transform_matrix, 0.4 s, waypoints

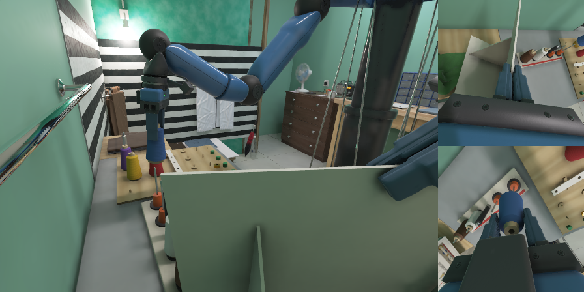R 617 -388 257, 7 -3 -100, -77 -64 -3, 44. L 710 133 354, 41 -60 -69, -70 -69 18, 7. Base. Camera 937 132 443, -70 -62 -36, -67 74 2
right matrix: 0.634 -0.770 0.073 0.617 -0.770 -0.637 -0.034 -0.388 0.072 -0.035 -0.997 0.257; gripper: 0.044
left matrix: 0.582 -0.702 0.411 0.710 -0.406 -0.689 -0.601 0.133 0.705 0.183 -0.686 0.354; gripper: 0.007
base: 0.000 0.000 0.000

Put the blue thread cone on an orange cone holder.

right matrix: 0.501 -0.866 -0.002 0.654 -0.866 -0.501 -0.007 -0.323 0.005 0.005 -1.000 0.243; gripper: 0.034
left matrix: 0.582 -0.702 0.411 0.710 -0.406 -0.688 -0.601 0.133 0.704 0.183 -0.686 0.354; gripper: 0.000
